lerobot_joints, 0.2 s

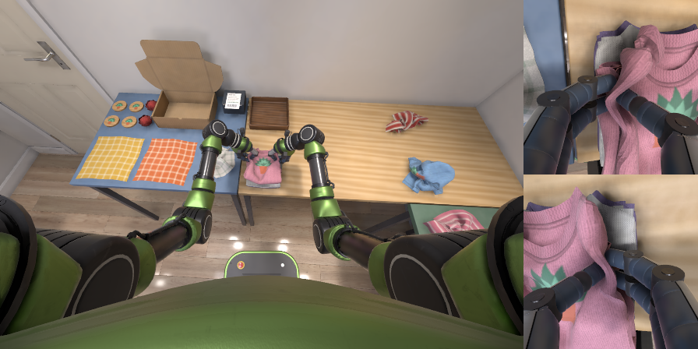R joints -5 13 87 48 -85 100, 575 -75 66, 11 17 -98, -8 -98 -18, 0, tips 0 -12 144, 12 3 146, -12 3 146. L joints -5 17 81 51 -90 90, 586 60 65, 11 -21 -97, -12 -97 19, 0, tips 0 12 145, 12 -3 146, -12 -3 147. Torso joints 666. Base. Head 0 63. Camera 97 0 852, 45 0 -89, 0 -100 0
{"right_j1.pos": -4.8, "right_j2.pos": 12.9, "right_j3.pos": 87.2, "right_j4.pos": 48.3, "right_j5.pos": -85.1, "right_j6.pos": 99.9, "right_grip.pos": 0, "right_thumb_x.pos": 0.0, "right_thumb_y.pos": -12.0, "right_thumb_z.pos": 143.7, "right_index_x.pos": 11.5, "right_index_y.pos": 2.5, "right_index_z.pos": 145.9, "right_middle_x.pos": -11.5, "right_middle_y.pos": 2.9, "right_middle_z.pos": 146.0, "left_j1.pos": -5.3, "left_j2.pos": 17.1, "left_j3.pos": 80.6, "left_j4.pos": 51.3, "left_j5.pos": -90.1, "left_j6.pos": 90.1, "left_grip.pos": 0, "left_thumb_x.pos": 0.0, "left_thumb_y.pos": 12.0, "left_thumb_z.pos": 144.7, "left_index_x.pos": 11.5, "left_index_y.pos": -3.0, "left_index_z.pos": 146.3, "left_middle_x.pos": -11.5, "left_middle_y.pos": -2.8, "left_middle_z.pos": 146.5, "t1.pos": 666.4, "forward.pos": 0.0, "left.pos": 0.0, "turn_left.pos": 0.0, "pan.pos": 0.0, "tilt.pos": 63.0}

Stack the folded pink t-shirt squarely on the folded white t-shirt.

{"right_j1.pos": -4.8, "right_j2.pos": 12.3, "right_j3.pos": 88.6, "right_j4.pos": 48.3, "right_j5.pos": -85.0, "right_j6.pos": 99.7, "right_grip.pos": 0, "right_thumb_x.pos": 0.0, "right_thumb_y.pos": 14.2, "right_thumb_z.pos": 129.0, "right_index_x.pos": 11.5, "right_index_y.pos": -19.3, "right_index_z.pos": 133.1, "right_middle_x.pos": -11.5, "right_middle_y.pos": -18.6, "right_middle_z.pos": 133.4, "left_j1.pos": -5.5, "left_j2.pos": 16.5, "left_j3.pos": 81.8, "left_j4.pos": 51.0, "left_j5.pos": -89.7, "left_j6.pos": 89.9, "left_grip.pos": 0, "left_thumb_x.pos": 0.0, "left_thumb_y.pos": -18.3, "left_thumb_z.pos": 126.6, "left_index_x.pos": 11.5, "left_index_y.pos": 18.9, "left_index_z.pos": 133.3, "left_middle_x.pos": -11.5, "left_middle_y.pos": 21.2, "left_middle_z.pos": 132.5, "t1.pos": 666.6, "forward.pos": -0.2, "left.pos": 0.2, "turn_left.pos": 0.0, "pan.pos": 0.1, "tilt.pos": 63.0}
